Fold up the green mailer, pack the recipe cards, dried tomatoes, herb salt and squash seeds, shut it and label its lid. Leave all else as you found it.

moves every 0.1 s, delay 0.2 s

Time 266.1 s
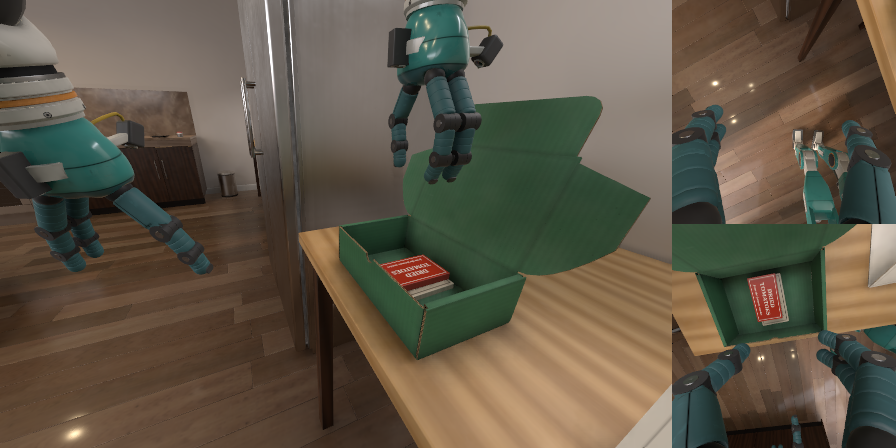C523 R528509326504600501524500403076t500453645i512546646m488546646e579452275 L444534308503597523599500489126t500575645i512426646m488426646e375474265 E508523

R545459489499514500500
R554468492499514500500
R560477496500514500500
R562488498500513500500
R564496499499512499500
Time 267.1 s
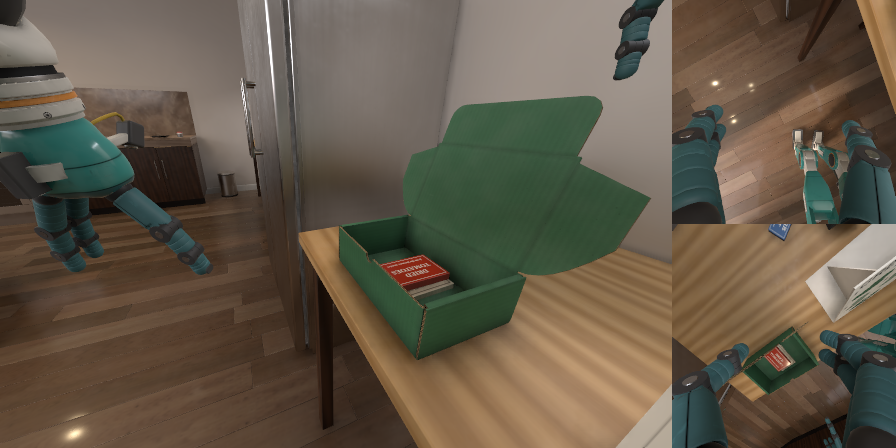C523 R586486320503600499474499403078t500452645i512547646m488547646e610441253 L444534308503597523599500489126t500575645i512426646m488426646e375474265 E508523

R557528500500511500500
R555533499501511500500
R552538498501511499500
R548542496500511499500
R545546495500511500500
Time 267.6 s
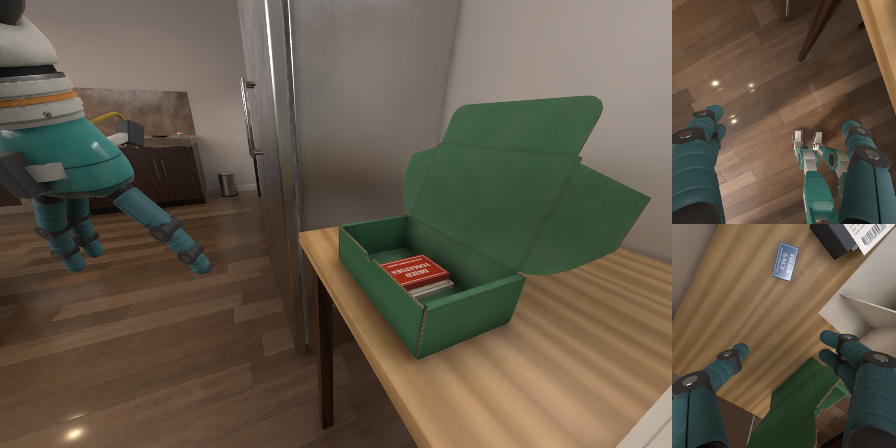C523 R618501319503600498455500411078t500452645i512547646m488547646e619448246 L444534308503597523599500489126t500575645i512426646m488426646e375474265 E508523

R540550492501511500500
R534554490500511499500
R527557487500510499500
R520558485501509500500
R513555484501506500500
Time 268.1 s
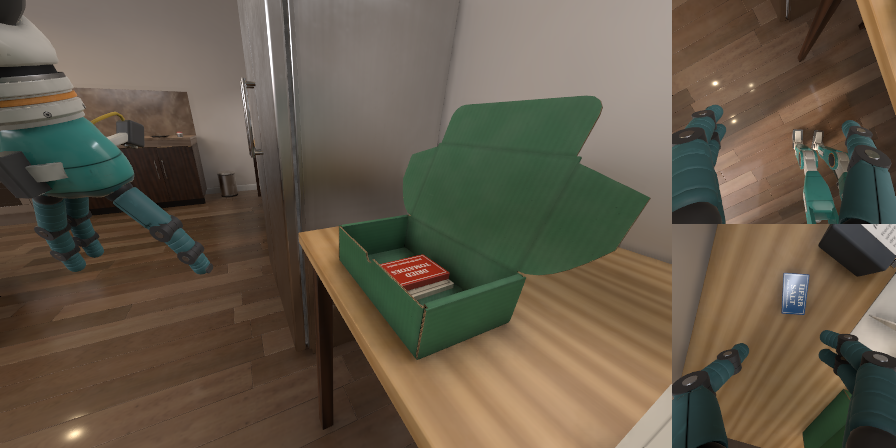C522 R640528315503600497437499422079t500452645i512547646m488547646e623460244 L444534308503597523599500489126t500575645i512426646m488426646e375474265 E508523

R506552483
R500542486
R499531489e502508496
R499517493
R499505498
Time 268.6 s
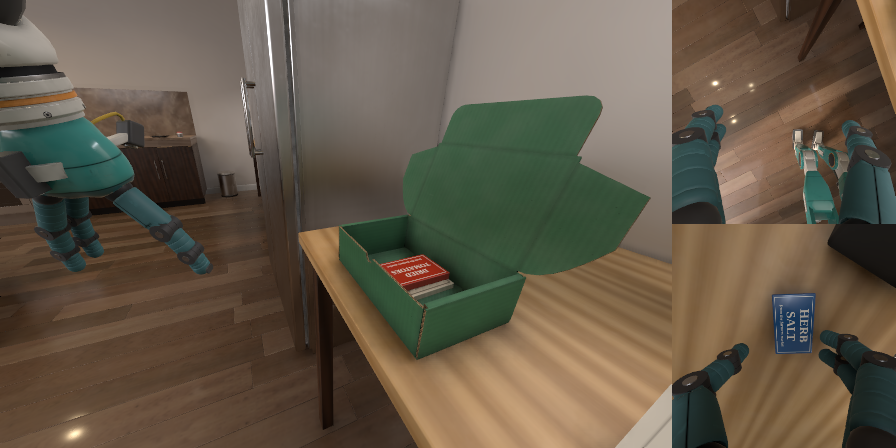C523 R645555306503600497432500427079t500452645i512547646m488547646e627471240 L444534308503597523599500489126t500575645i512426646m488426646e375474265 E508523

hold
R500500500
R500500500
R500502499500501500500
R499504498
R499505497500501500500
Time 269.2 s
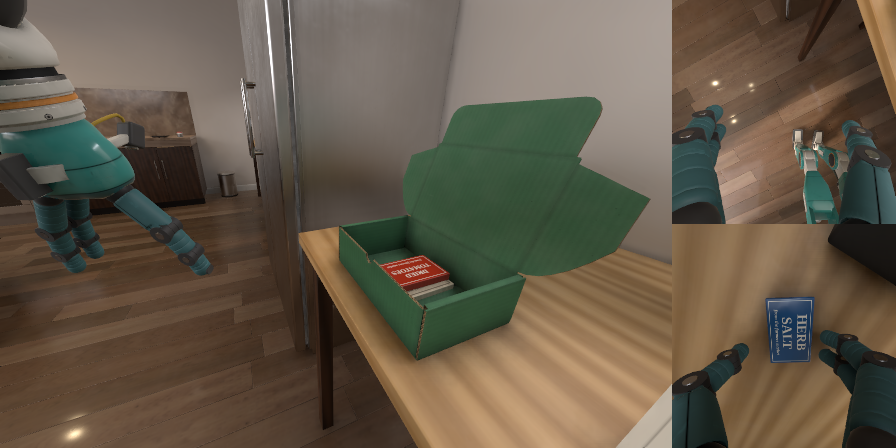C523 R645559305503600498432500427079t500452645i512547646m488547646e627472239 L444535308503597523599500489126t500575645i512426646m488426646e375474265 E508523

R499505497
R499505497500501500500
R499505498
R500505499
R500505500
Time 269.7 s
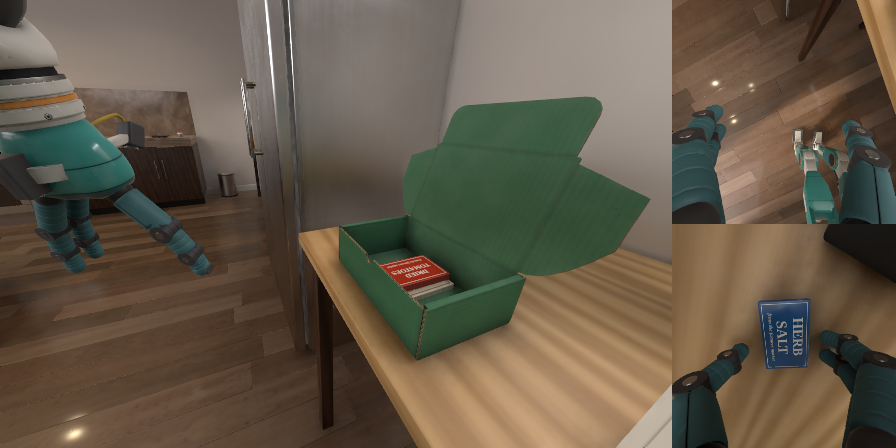C523 R644561304503600498431500428079t500452645i512547646m488547646e628473238 L444534308503597523599500489126t500575645i512426646m488426646e375474265 E508523

R500505500
R500505500
R500505500
R500505500
R500500500
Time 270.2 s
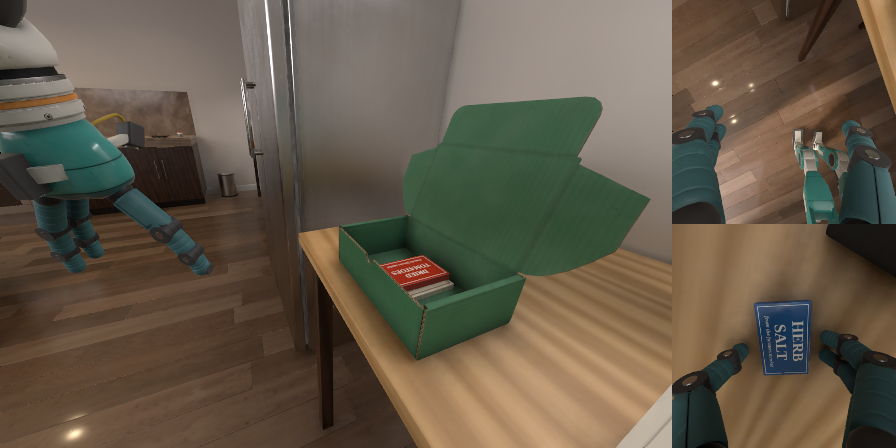C523 R644564304503600497431500428079t500452645i512547646m488548646e627474239 L444534308503597523599500489126t500575645i512426646m488426646e375474265 E508523

hold
Rm500500501
hold
hold
hold
Rt500507500i500492500m500493500
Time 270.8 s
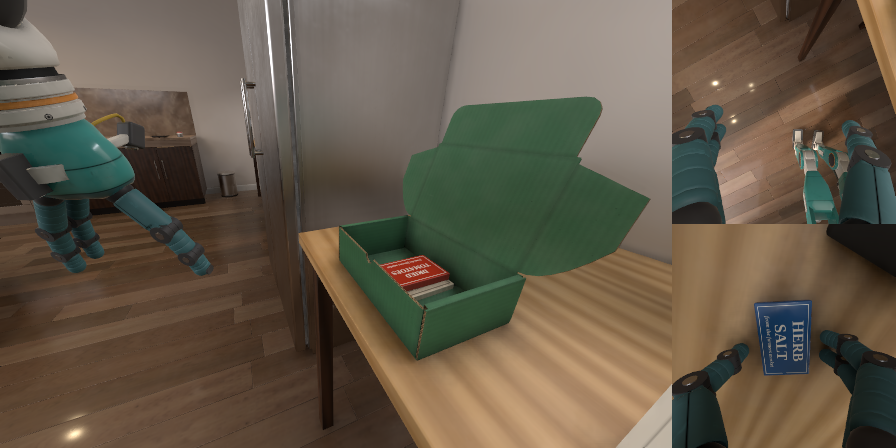C522 R644564304503600497431500428079t500452645i512547646m488548647e627474239 L444534308503597523599500489126t500575645i512426646m488426646e375474265 E508523

R500502500t500512500i500488500m500488500
Ri500488500
Rt500511500i500489500m500488500
Rt500504500i500495500m500489500
Rt500504500i500495500m500495500
Rt500499500i500501500m500495500
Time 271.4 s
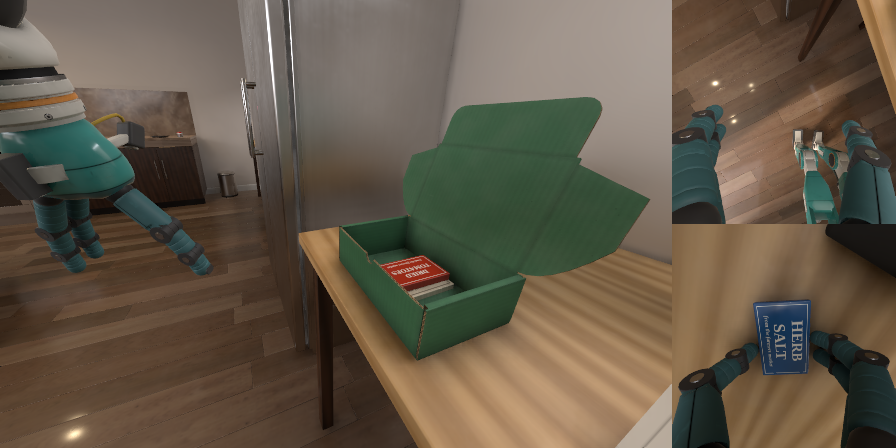C522 R644564304502600497431500428057t500463645i512535646m488540647e627475239 L444535308503597523599500489126t500575645i512426646m488426646e375474265 E508523

Rm500495500
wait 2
Rt500501500i500499500m500499500
Rt500508499i500494499m500494499
Rt500515497i500488498m500489498
Rt500520495i500485497m500485497
Rt500518495i500485497
Rt500519495i500484497m500484497
R501500500
R501498500i500483497
R501494500
R500488501
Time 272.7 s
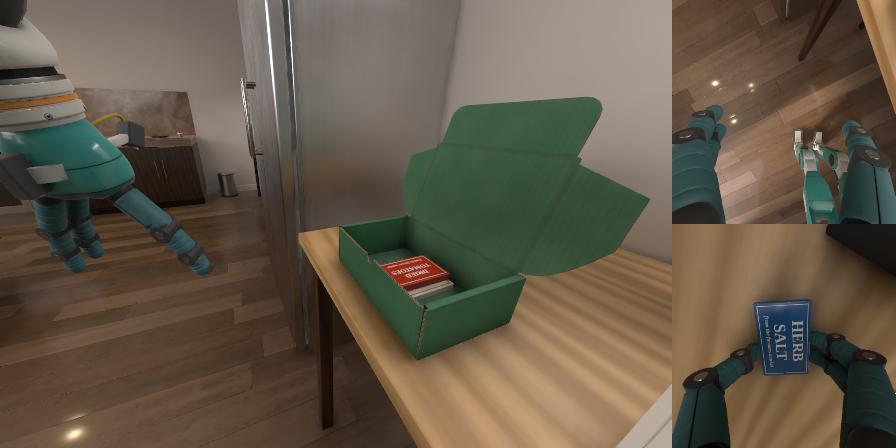C522 R644564304503600497431500428049t500467645i512534646m488534646e627474239 L444534308503597523599500489126t500575645i512426646m488426646e375474265 E508523

R498482501
R488473503
R478464505
R469454508499498500500
R465449510499496500500
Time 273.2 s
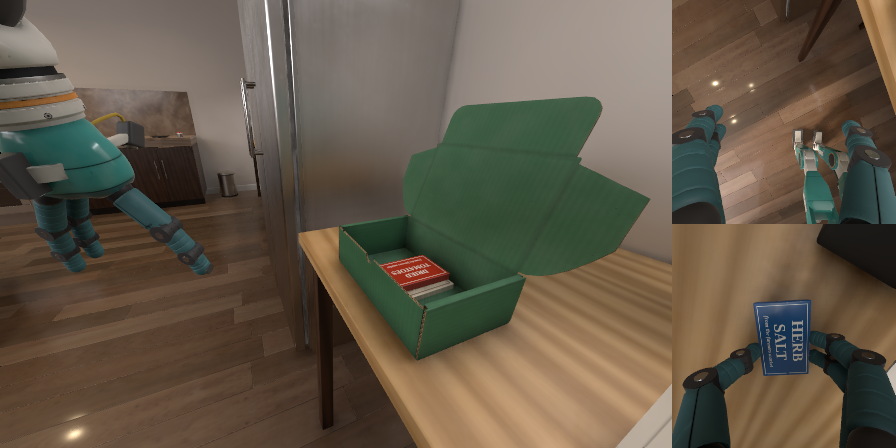C523 R642556304503600498431500428049t500467645i512534647m488534646e628470237 L444534308503597523599500489126t500575645i512426646m488426646e375474265 E508523

R463445512500494500500
R462446513500492500500
R462446514499491500500
R461448514499491501500
R460448516500490501500e484479518
